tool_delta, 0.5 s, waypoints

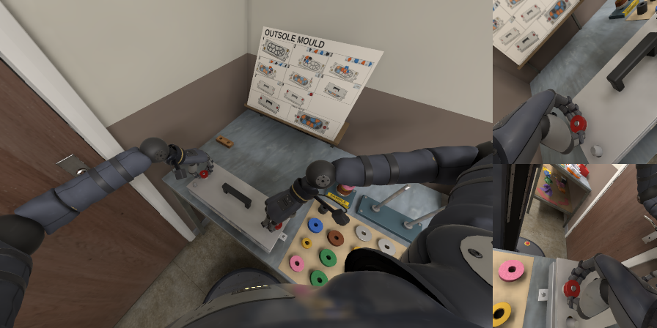R 99 551 187, 0 100 0, -91 0 -42, 23, tips 10 28 123, 23 65 125, 6 66 125, -10 43 56, -22 42 51. L -168 550 383, 0 100 0, -76 0 -65, 23, tips 15 -28 124, 25 -67 125, 5 -66 124, -10 -40 63, -21 -39 57. Base. Head -14 52. Camera 630, 0 79 61, 100 0 0

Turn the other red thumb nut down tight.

R500501499500500500486t520541478i497481493m499480490r500499501l501499501 L500501501500500581485t504462482i496525491m500518491r500500495l500499496 B500500500 E500500
